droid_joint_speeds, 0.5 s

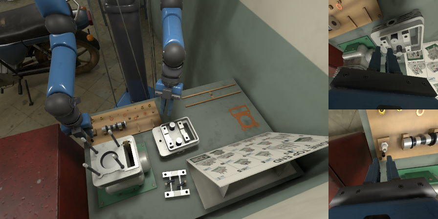R joints -2 6 77 0 -83 -9, 465 -200 63, 0 0 -100, -19 98 0, 20. L joints -8 -12 107 7 -71 -15, 447 137 146, 39 -17 -90, 39 92 0, 17. Torso joints 822. Base. Camera 803 72 714, -54 9 -84, 15 99 1

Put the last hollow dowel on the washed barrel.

[0.00, 0.03, -0.14, 0.00, 0.11, 0.00, 0.79, -0.01, 0.00, 0.00, -0.02, -0.02, 0.02, 0.82, 0.000, 0.000, 0.000, 0.000]
